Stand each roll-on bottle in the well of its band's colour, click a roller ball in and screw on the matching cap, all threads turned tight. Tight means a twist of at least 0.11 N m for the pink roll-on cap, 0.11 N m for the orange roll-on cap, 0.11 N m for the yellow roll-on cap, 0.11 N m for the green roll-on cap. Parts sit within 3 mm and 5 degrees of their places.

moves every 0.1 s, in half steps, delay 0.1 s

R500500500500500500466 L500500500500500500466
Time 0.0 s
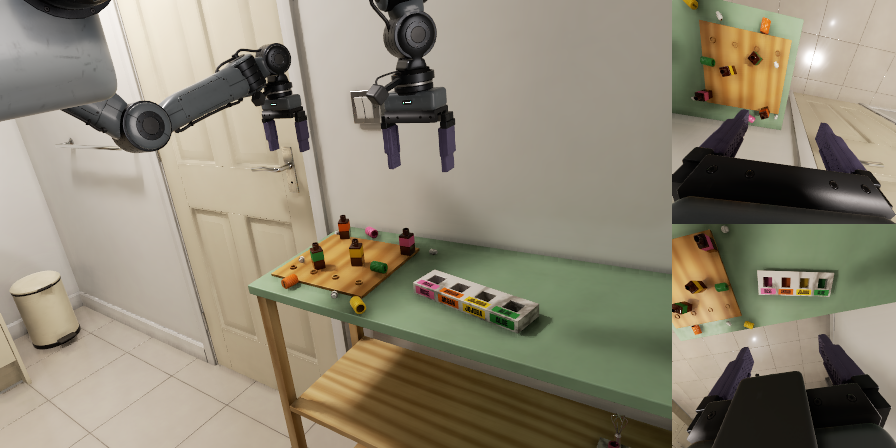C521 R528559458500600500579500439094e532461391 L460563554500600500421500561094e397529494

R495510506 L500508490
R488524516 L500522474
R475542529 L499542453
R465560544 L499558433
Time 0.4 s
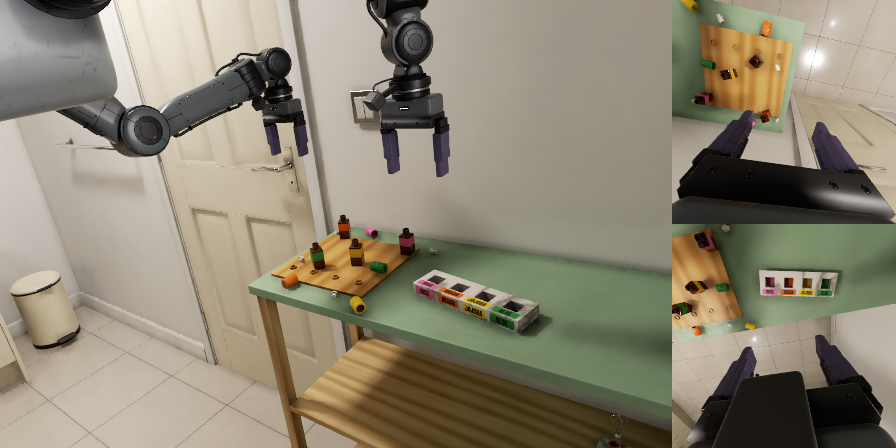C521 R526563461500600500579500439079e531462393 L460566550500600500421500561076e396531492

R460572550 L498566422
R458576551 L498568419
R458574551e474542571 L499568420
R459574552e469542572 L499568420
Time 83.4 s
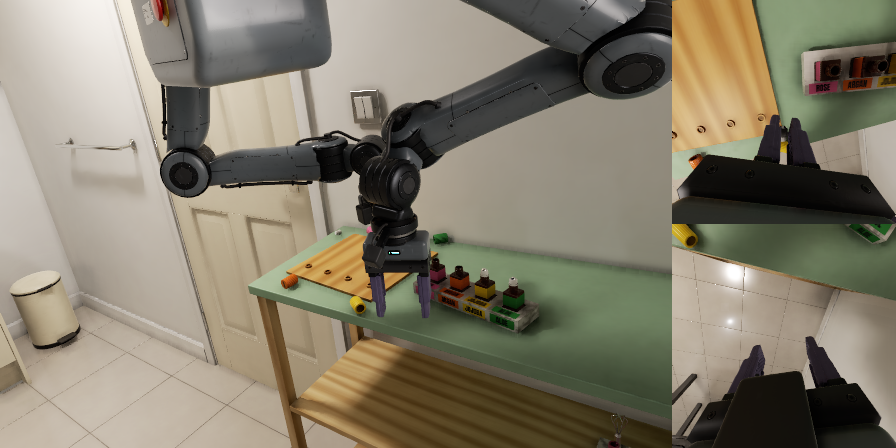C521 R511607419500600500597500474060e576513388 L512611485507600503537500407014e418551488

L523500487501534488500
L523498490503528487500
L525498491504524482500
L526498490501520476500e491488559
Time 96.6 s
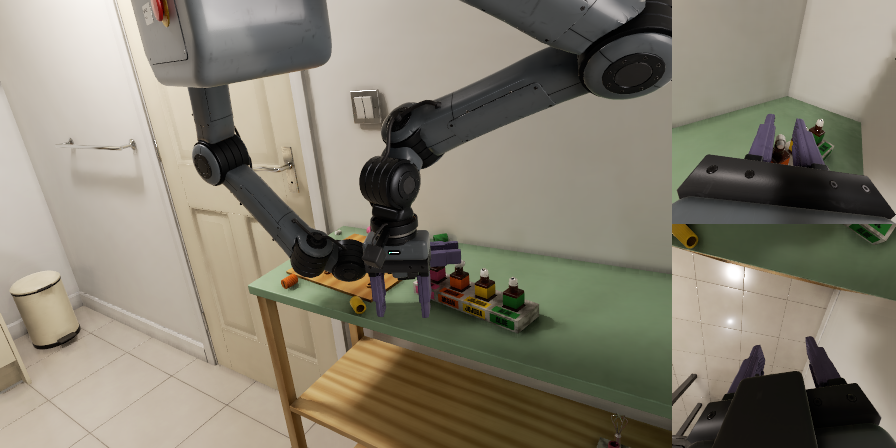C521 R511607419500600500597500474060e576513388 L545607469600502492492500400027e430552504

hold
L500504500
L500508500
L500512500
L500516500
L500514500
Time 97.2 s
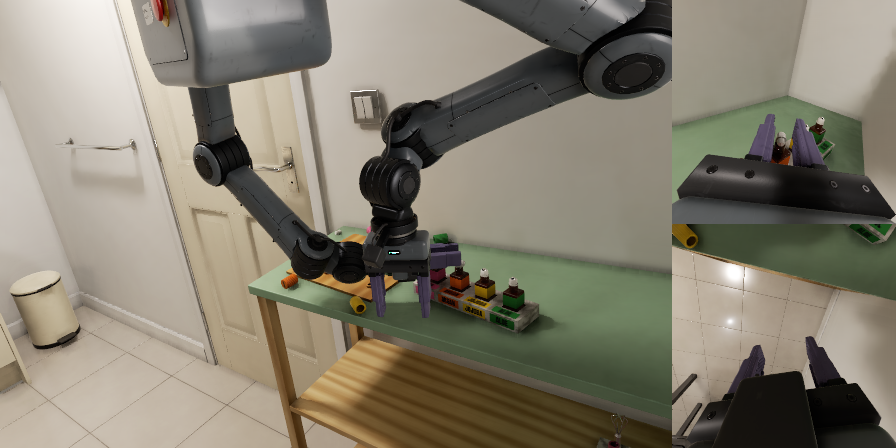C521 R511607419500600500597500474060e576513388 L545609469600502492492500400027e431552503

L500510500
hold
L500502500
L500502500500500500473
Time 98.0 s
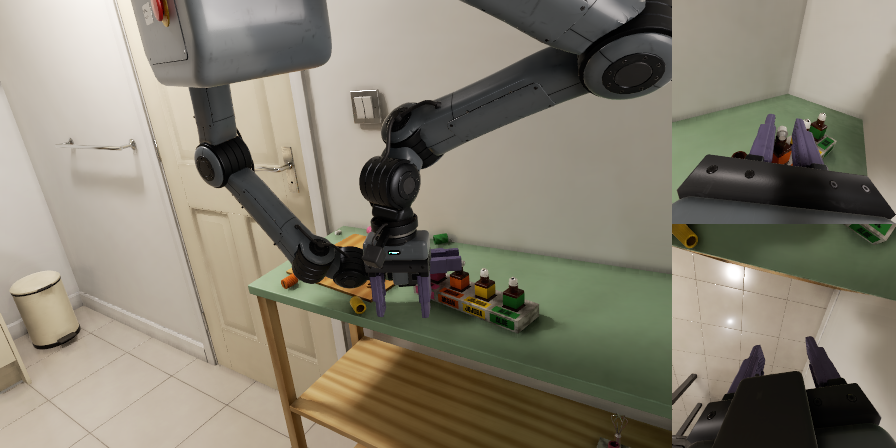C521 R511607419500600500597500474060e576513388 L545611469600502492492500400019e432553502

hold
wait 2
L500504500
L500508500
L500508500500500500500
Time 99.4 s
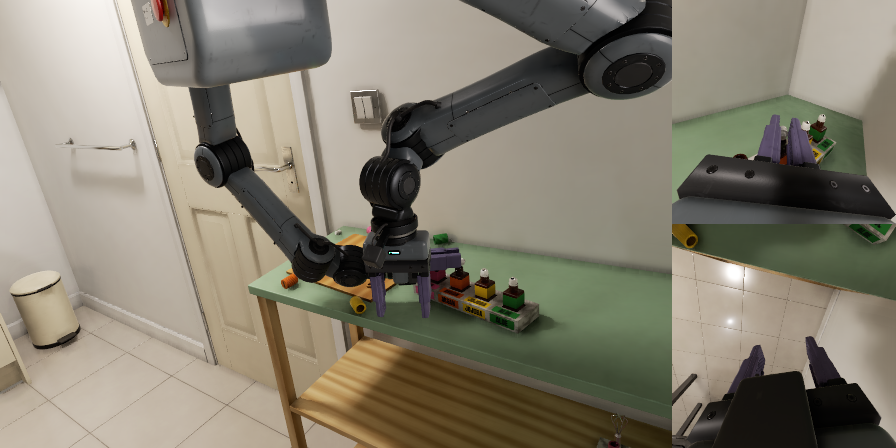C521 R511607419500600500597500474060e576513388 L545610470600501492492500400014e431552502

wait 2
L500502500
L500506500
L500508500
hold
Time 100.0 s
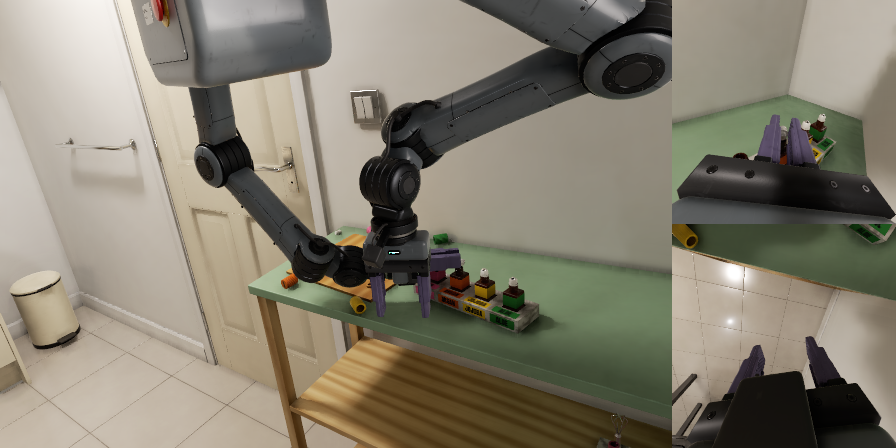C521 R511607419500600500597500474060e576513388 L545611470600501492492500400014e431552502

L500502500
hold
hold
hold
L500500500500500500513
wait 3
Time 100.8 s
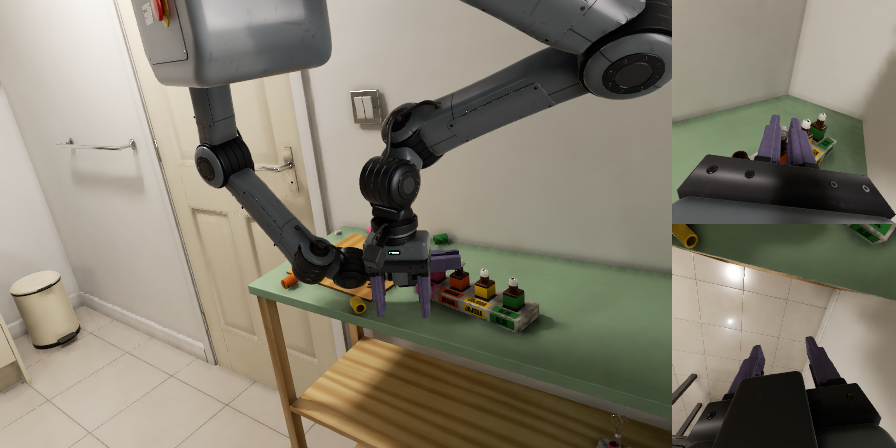C521 R511607419500600500597500474060e576513388 L545611469600501492492500400024e432553501

hold
hold
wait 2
L498484506500500503500
L493470515501502506500
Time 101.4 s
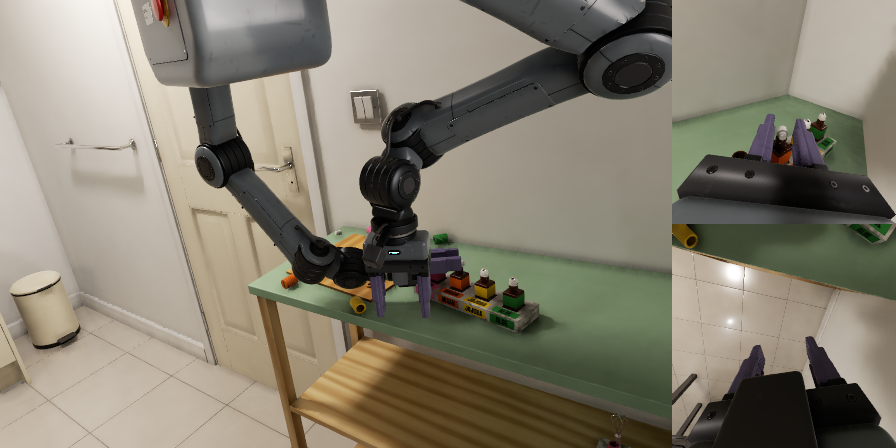C521 R511607419500600500597500474060e576513388 L545611470600501492492500400027e432553501

L477482543502504514500
L461500571503506525509
L451512588504508531500
L450516593504508531500
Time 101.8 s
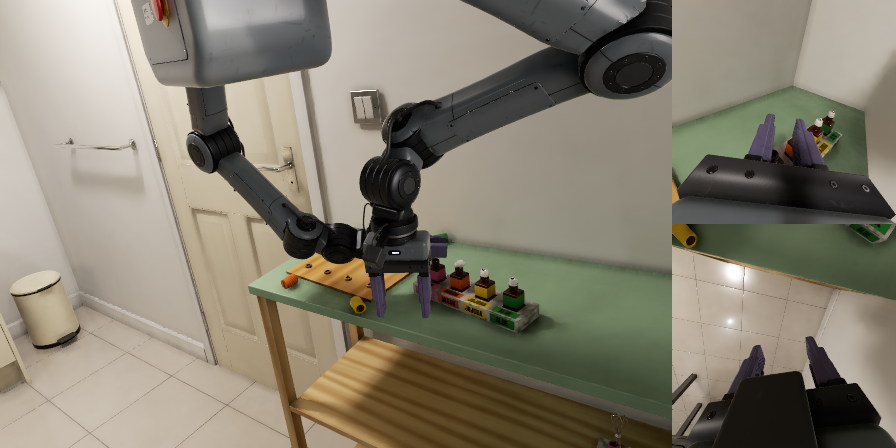C521 R511607419500600500597500474060e576513388 L539608481598516488488500401027e424547516

L450518593504508531500
L448518594505508532500
L446518595505508532500
L446518595505508532500
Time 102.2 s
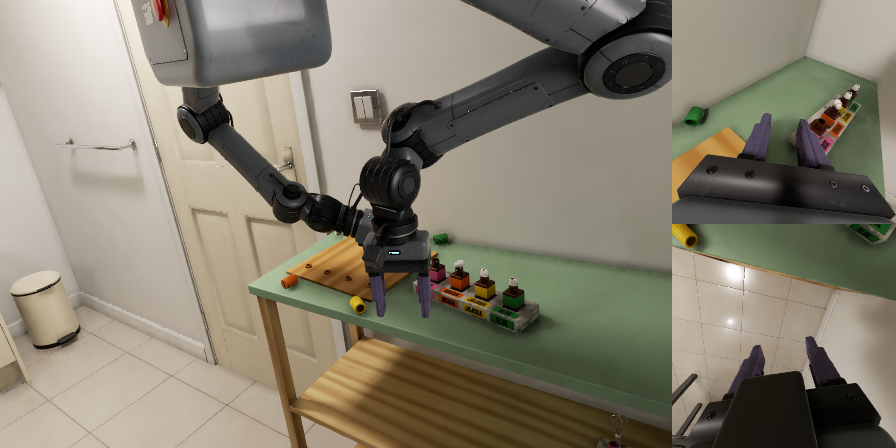C521 R511607419500600500597500474060e576513388 L527612502590539484482500402036e417533535

L446518595507508533500
L447516596508508532500
L447516593508508532500
L446516595508508532500
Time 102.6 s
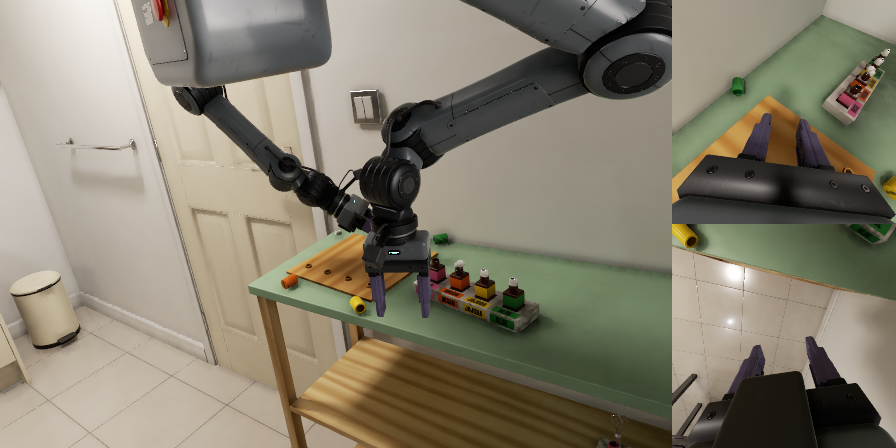C521 R511607419500600500597500474060e576513388 L515616523577561481476500403036e413518549

L446516595508508532500
L444516596508508532500
L444516596510508533500
L443516595510506533500
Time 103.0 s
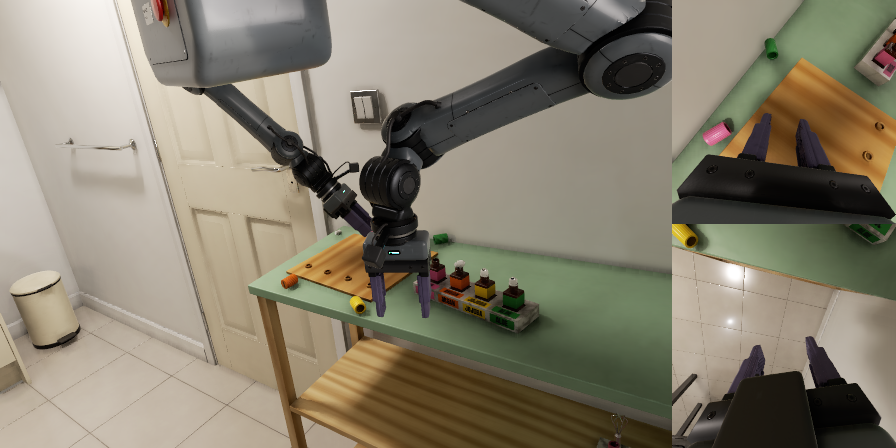C521 R511607419500600500597500474060e576513388 L503619544559579482471500404036e413507556

L443514595511506531500
L443514595511508531500
L446514595511508531500
L450512586510508529500
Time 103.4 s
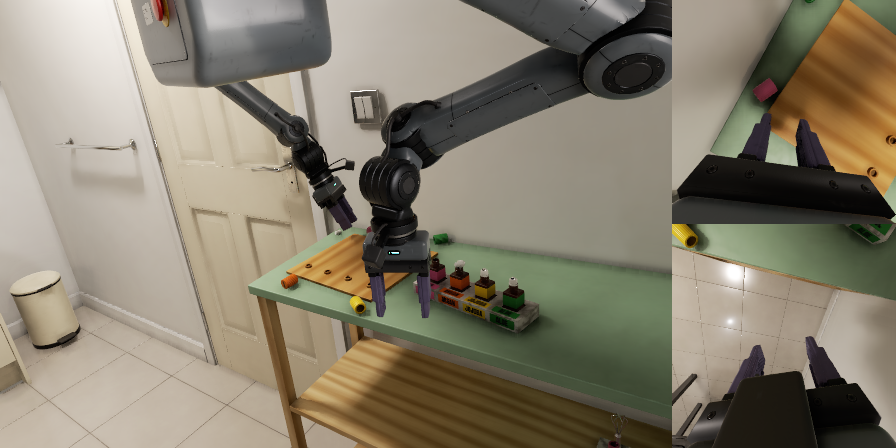C521 R511607419500600500597500474060e576513388 L489623568535593487465500406036e417502560

L463508563507506521500
L477506538504504514500
L489504517
hold
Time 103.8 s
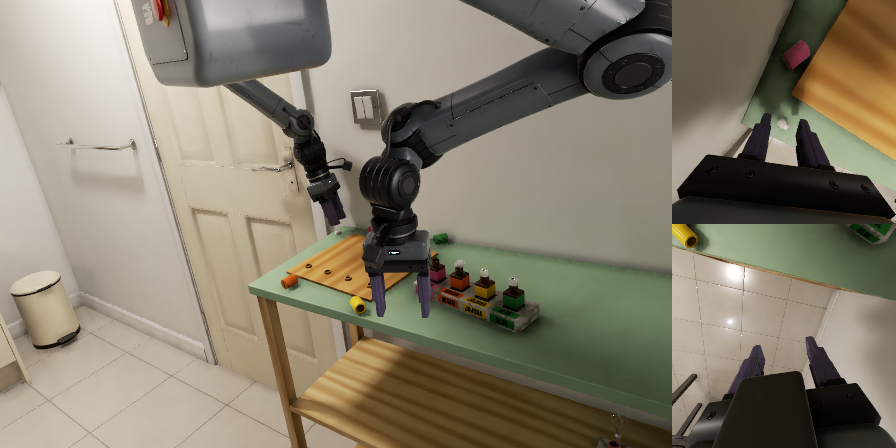C521 R511607419500600500597500474060e576513388 L483624578524596490462500408036e420502560

hold
hold
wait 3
L501514498500502500500
L500526497500504500500
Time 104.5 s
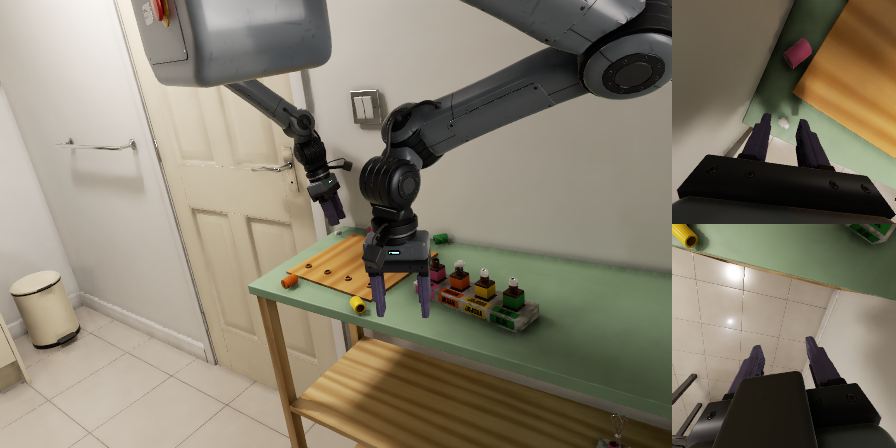C521 R511607419500600500597500474060e576513388 L483624578524597490462500408036e421503560

L501532496500504500500
L500532497502504501464
L500524500
L500516500
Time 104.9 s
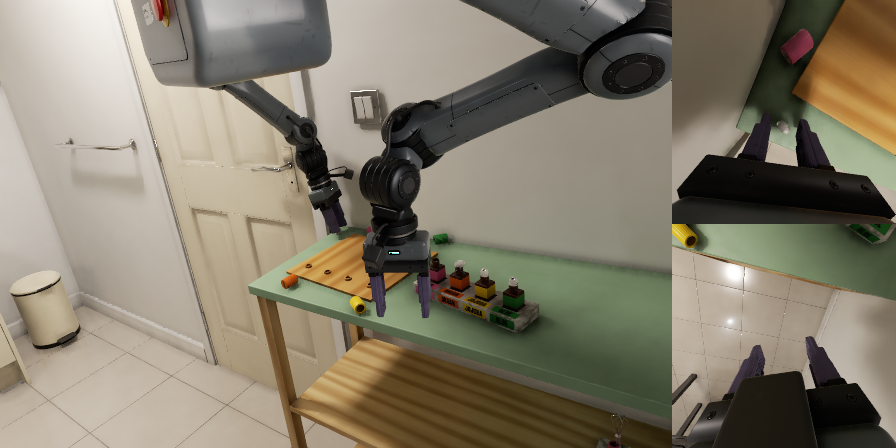C521 R511607419500600500597500474060e576513388 L483631577523597489459500409036e424508559

hold
hold
hold
L500492500
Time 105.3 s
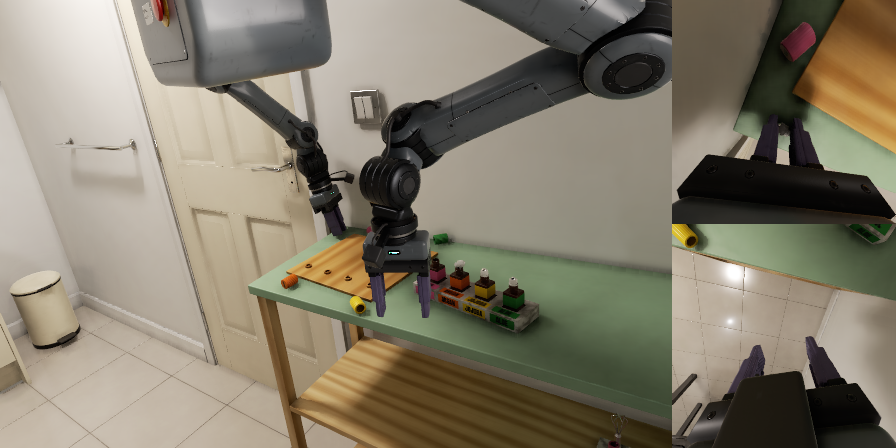C521 R511607419500600500597500474060e576513388 L483633577523597490459500409019e425509559

L501484498
L501474493500504500500
L502472481498508499500
L507480459498518499500
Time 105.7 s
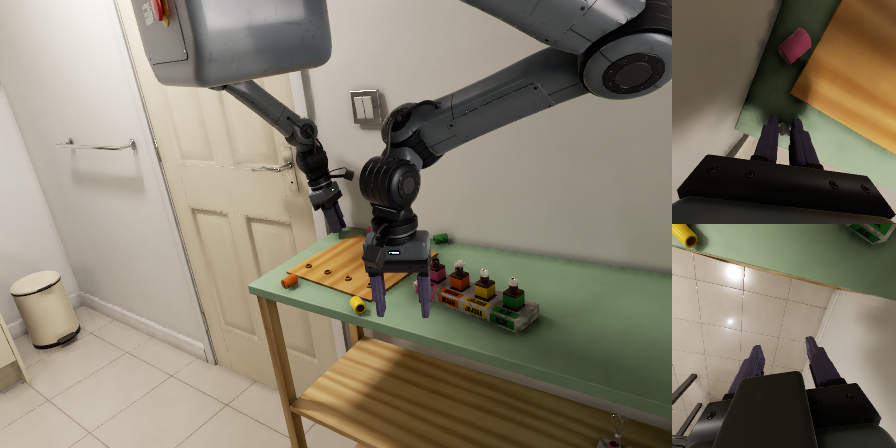C521 R511607419500600500597500474060e576513388 L483629576523597490458500409019e423506559

L508492438500528500500
L508498425500534500500
L508500422500536500500
L508500425500536500500
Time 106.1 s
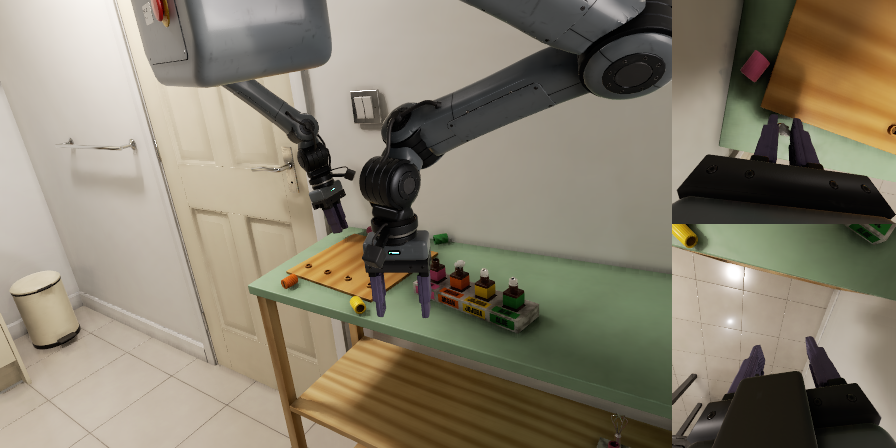C521 R511607419500600500597500474060e576513388 L485627564521597485441500419019e421504560

L510502423499536502500
L510500423497536500500
L508500425498536499500
L508502432500532500500
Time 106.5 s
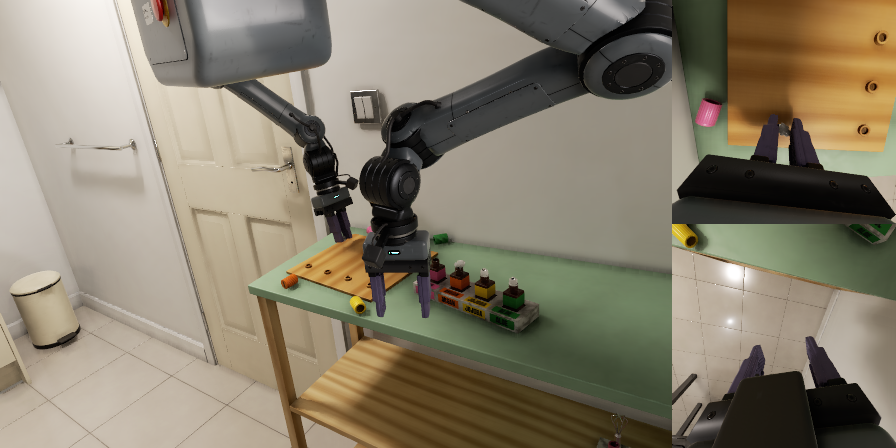C521 R511607419500600500597500474060e576513388 L486627547516597479421500438019e423506560

L507506442500526500500
L504512462500518500500
L501518483500508500500
L501516496
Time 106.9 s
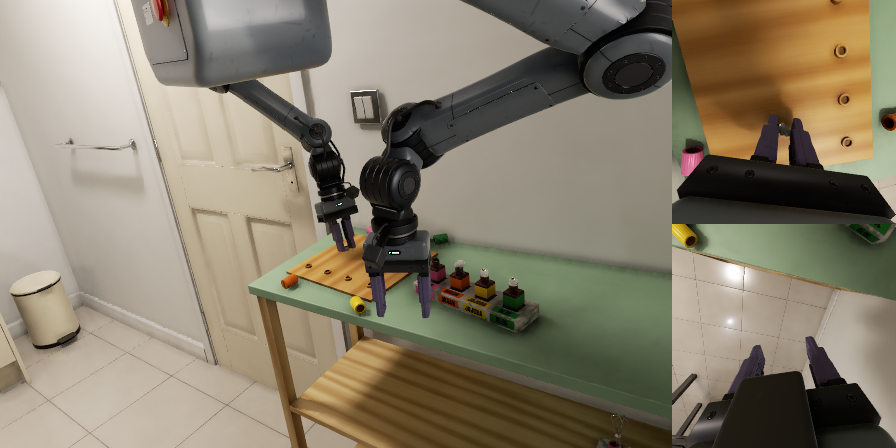C521 R511607419500600500597500474060e576513388 L488628535512597477410500456019e426509559

L500510500
hold
hold
L500502500
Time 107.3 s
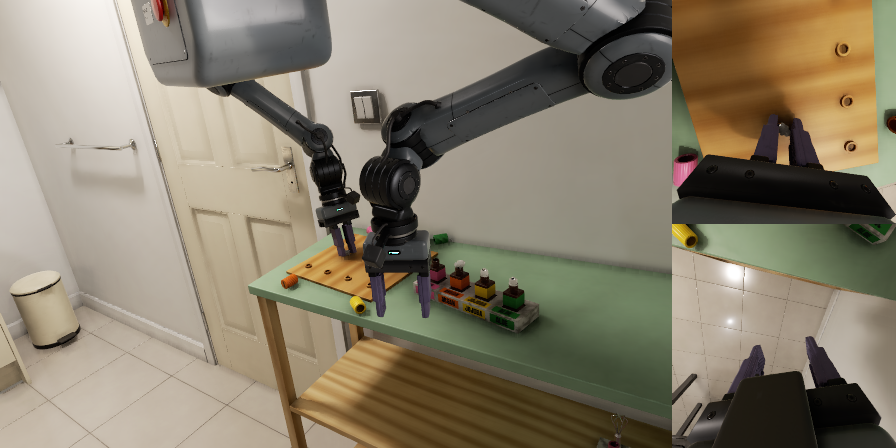C521 R511607419500600500597500474060e576513388 L488631534511597477410500456019e427511558

hold
L500500500500500500517
hold
hold
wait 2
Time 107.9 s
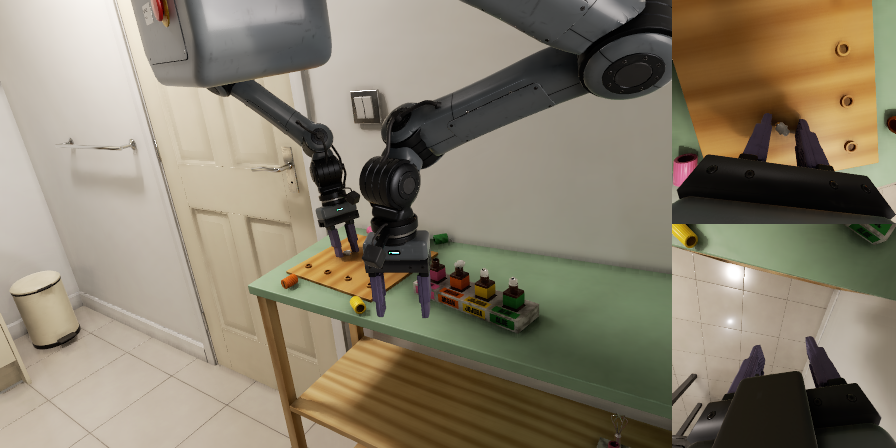C521 R511607419500600500597500474060e576513388 L488631534511597477410500456036e427511558

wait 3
L500482500
L500464500
L503456502503488502500
L503460502505476504496
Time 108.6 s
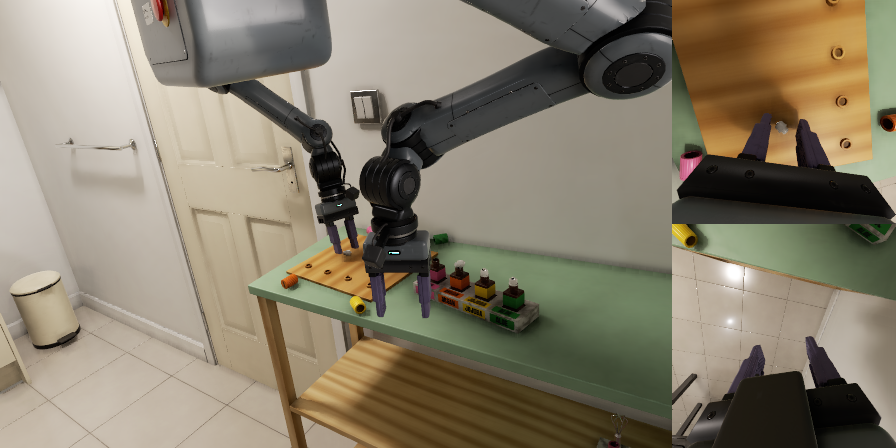C521 R511607419500600500597500474060e576513388 L488627534511597477410500456036e426508559

L504476501508470503500
L506494502506466505500
L507502501506464505500
L506502502508464506500
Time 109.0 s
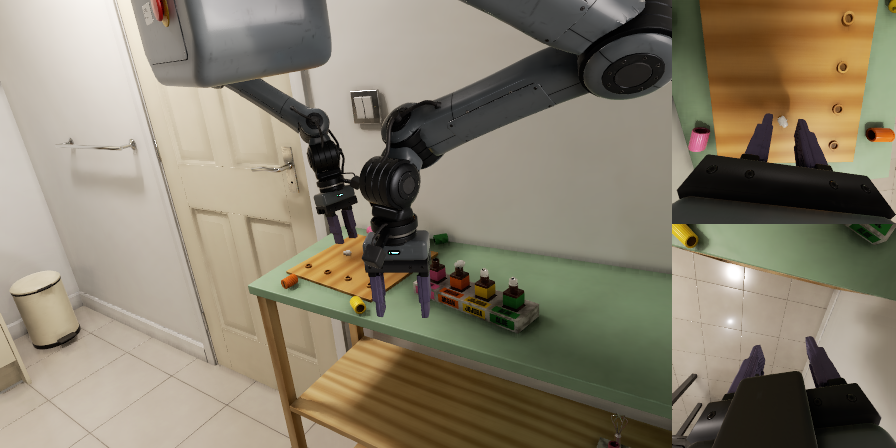C521 R511607419500600500597500474060e576513388 L489621535513598484422500438032e424506560

L503500502507464508500
L504500501505466507500
L504500501505466507500
L502500501505464507500
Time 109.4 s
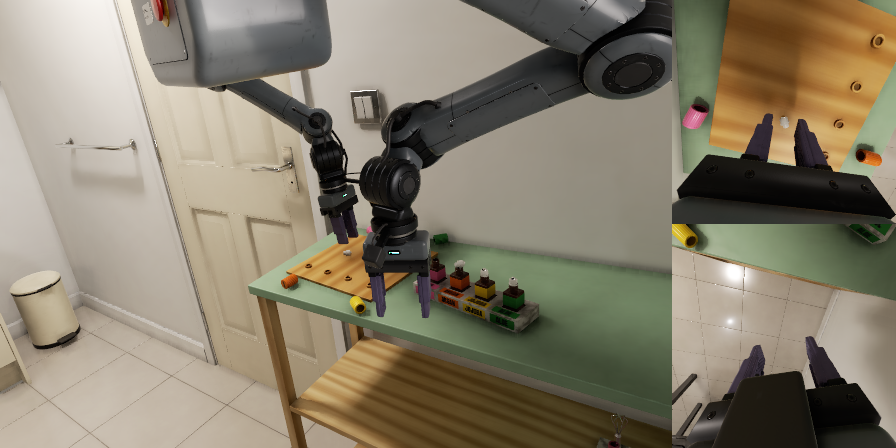C521 R511607419500600500597500474060e576513388 L490622535511599492442500419032e424508559

L503500502504464508500
L502502501503466510500
L504500501504464508500
L503500500504464508500
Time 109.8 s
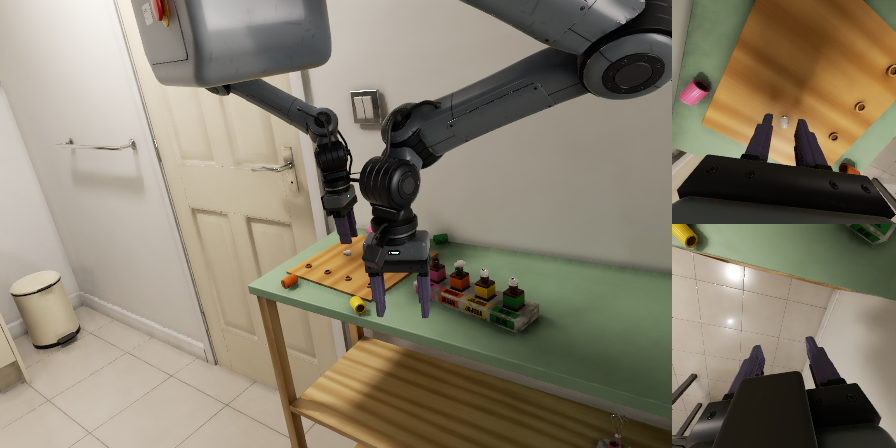C521 R511607419500600500597500474060e576513388 L491622536506600498469500405032e427511558

L503508500501466508500
L503514500501470508500
hold
L500502500502496501500
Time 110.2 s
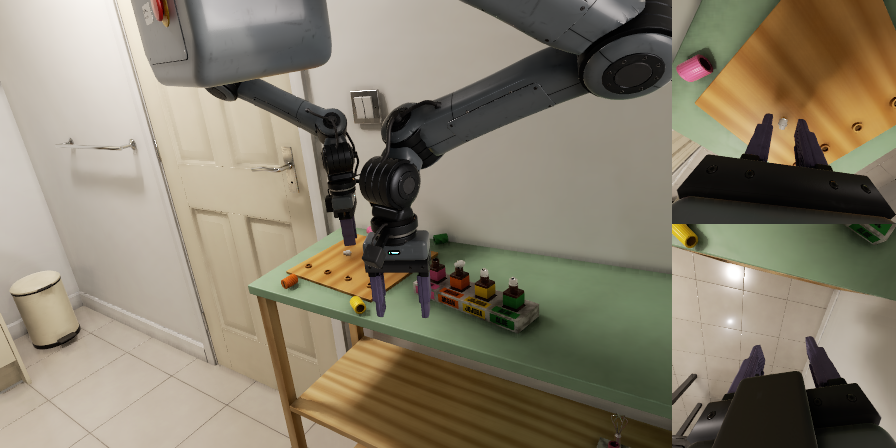C521 R511607419500600500597500474060e576513388 L491623536500600500491500400032e430514556

hold
hold
hold
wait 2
L500514500
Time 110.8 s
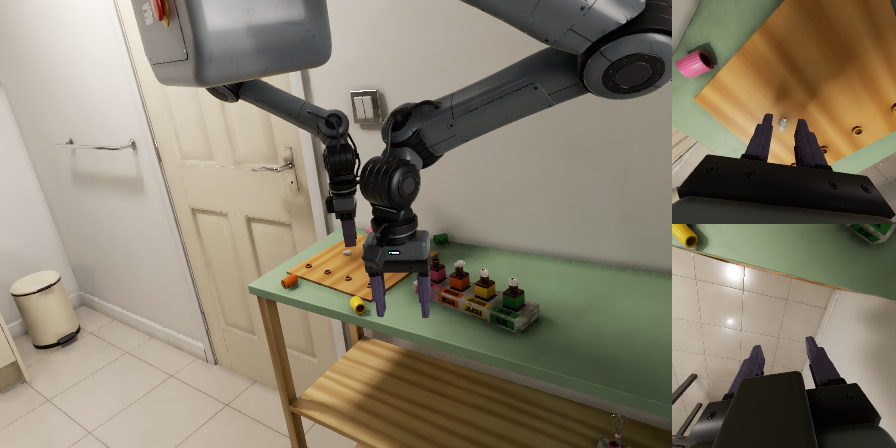C521 R511607419500600500597500474060e576513388 L491623536500600501493501400032e431515556

L500526500500498500500
L498532499
L500532500500498500468
L500524500
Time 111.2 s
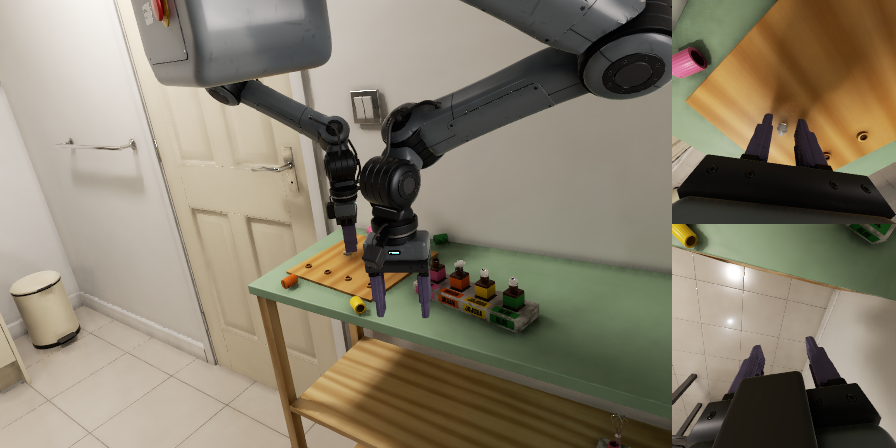C521 R511607419500600500597500474060e576513388 L491628536500600500494500400032e431517555

L500514500
L499506502
L500502500
hold
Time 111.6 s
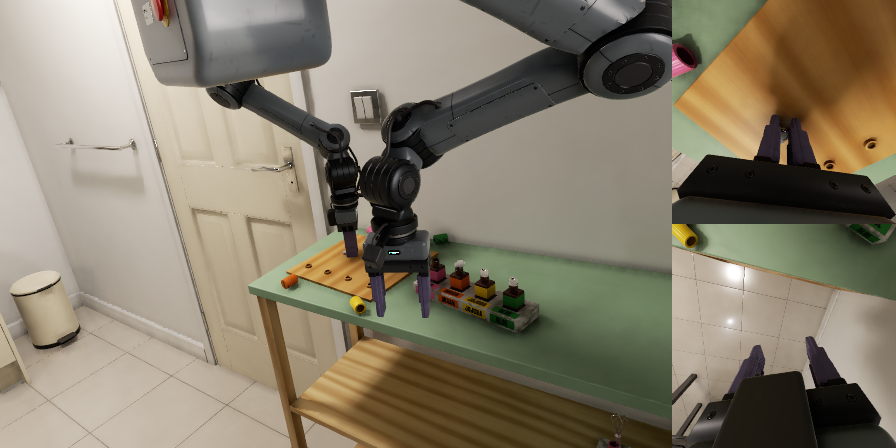C521 R511607419500600500597500474060e576513388 L491632536500600500494500400014e432519554

hold
L502482497500500497500
L509466492499502492500
L520472481498502480500
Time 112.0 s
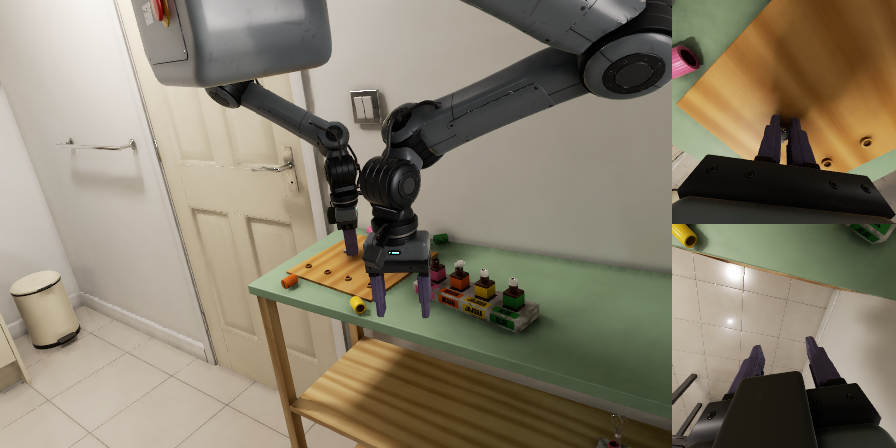C521 R511607419500600500597500474060e576513388 L491629535501600500494500400014e432518554

L533484465496500469500
L538488456499500463500
L539488454498500460500
L539488457498500460500
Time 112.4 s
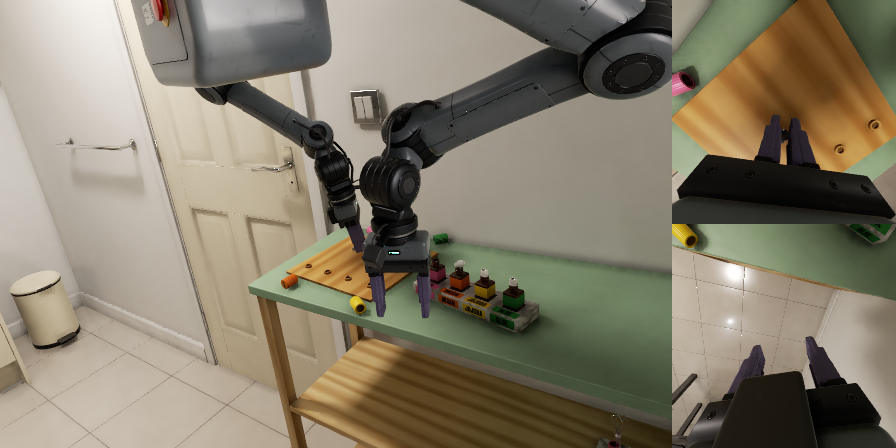C521 R511607419500600500597500474060e576513388 L499625527524597499494500400014e425515555

L539488457498502460500
L540486455497502459500
L538486456497500459500
L539486457498500460500
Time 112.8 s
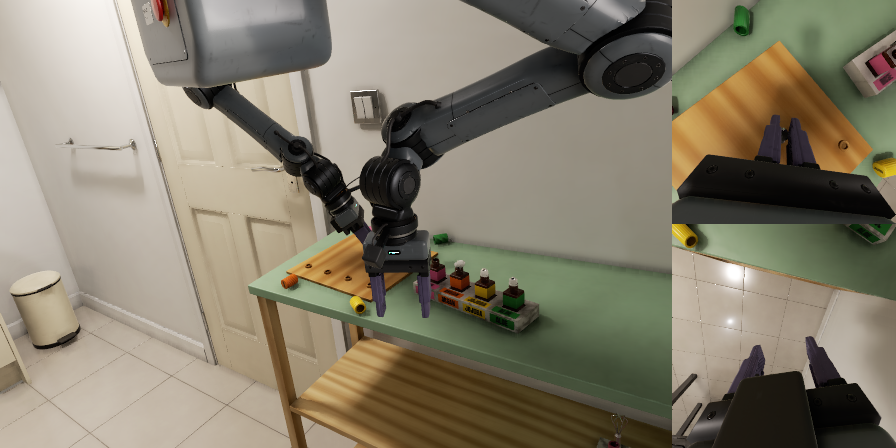C521 R511607419500600500597500474060e576513388 L508622516554584496493500400014e418517551

L538486456498500460500
L538484456498500460500
L536484457498500460500
L536484457498500460500
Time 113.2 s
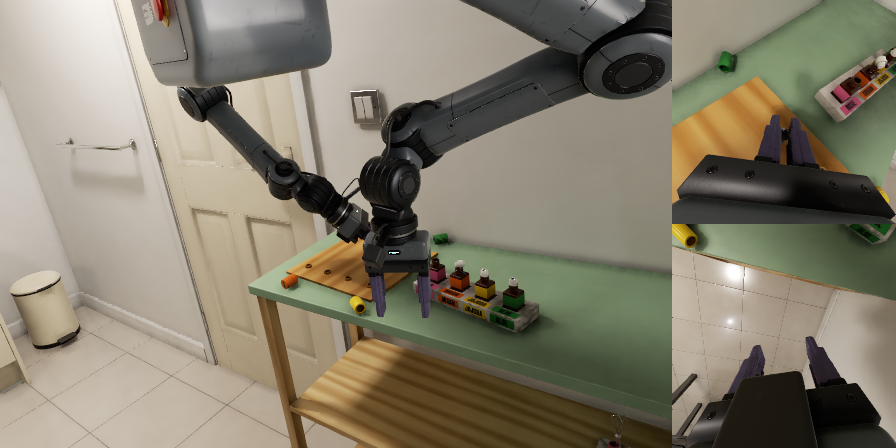C521 R511607419500600500597500474060e576513388 L515619508574567495493500400014e416522547

L535484456498502460500
L535482456498502460500
L535482456495500461500
L533482455495500461500
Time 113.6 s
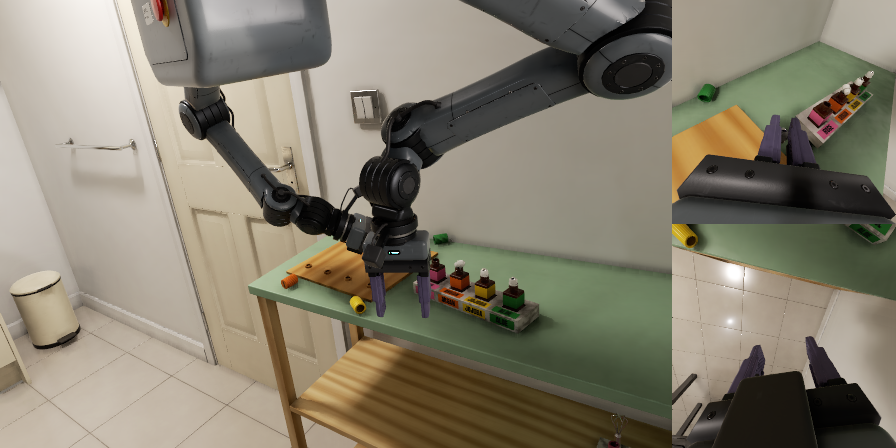C521 R511607419500600500597500474060e576513388 L524615497592539493492500400014e418534535

L533482455497500462500
L532482456497500462500
L532482456497500462500
L531484458499500463500
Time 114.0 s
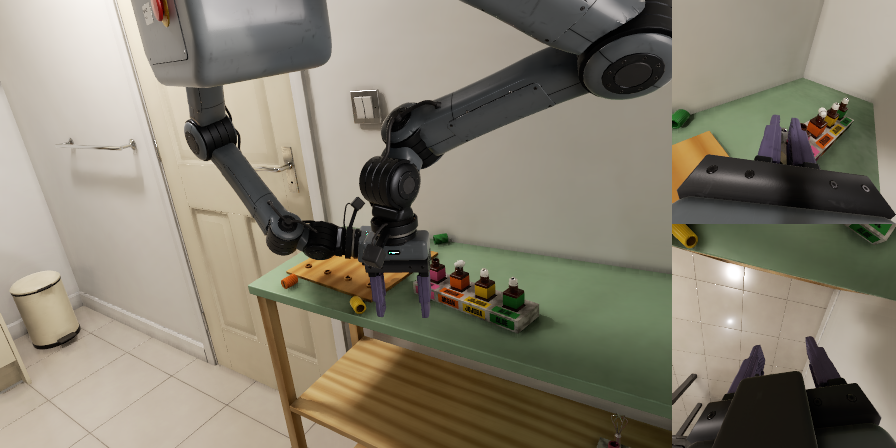C521 R511607419500600500597500474060e576513388 L531611488599510492492500400014e423545521

L527484463498500468500
L520488472497500475500
L512492481498500483500
hold
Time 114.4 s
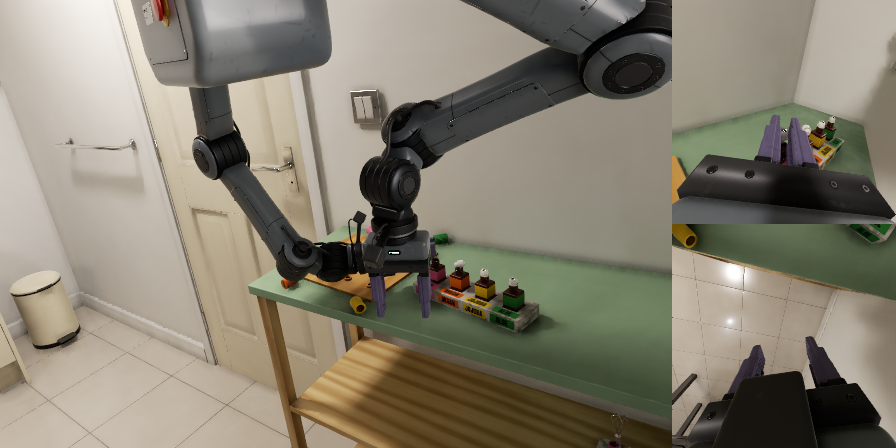C521 R511607419500600500597500474060e576513388 L536608481599492492492500400014e428550510

hold
hold
hold
hold
hold
